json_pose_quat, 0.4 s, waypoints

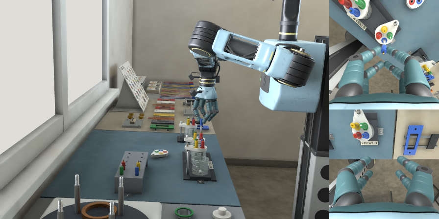R 320 -356 971, 0 0 -100, 9 -100 0, 55, tips 18 -35 131, 19 35 131, -19 36 131, -19 -35 131. L 324 -93 953, 0 0 -100, 76 -65 0, 7, tips 19 11 131, 19 -12 131, -19 -7 129, -19 7 129. Base. Camera 325 1374 1313, 11 -97 -22, -99 -12 3
{"right": {"position": [0.320, -0.356, 0.971], "rotation": [0.001, -0.999, -0.047, 0.000], "gripper": 0.055, "thumb": [0.018, -0.035, 0.131], "index": [0.019, 0.035, 0.131], "middle": [-0.019, 0.036, 0.131], "ring": [-0.019, -0.035, 0.131]}, "left": {"position": [0.324, -0.093, 0.953], "rotation": [0.001, -0.908, -0.420, -0.002], "gripper": 0.007, "thumb": [0.019, 0.011, 0.131], "index": [0.019, -0.012, 0.131], "middle": [-0.019, -0.007, 0.129], "ring": [-0.019, 0.007, 0.129]}, "base": [0.000, 0.000, 0.000]}

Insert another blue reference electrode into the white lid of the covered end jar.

{"right": {"rotation": [0.002, -0.999, -0.044, 0.001], "gripper": 0.054, "index": [0.019, 0.036, 0.131], "ring": [-0.019, -0.036, 0.131]}, "left": {"position": [0.325, -0.094, 0.944], "rotation": [0.013, -0.907, -0.420, 0.003], "gripper": 0.000, "thumb": [0.019, 0.005, 0.129], "index": [0.019, -0.003, 0.128], "middle": [-0.019, -0.004, 0.128], "ring": [-0.019, 0.004, 0.128]}, "base": [0.001, 0.000, 0.000]}
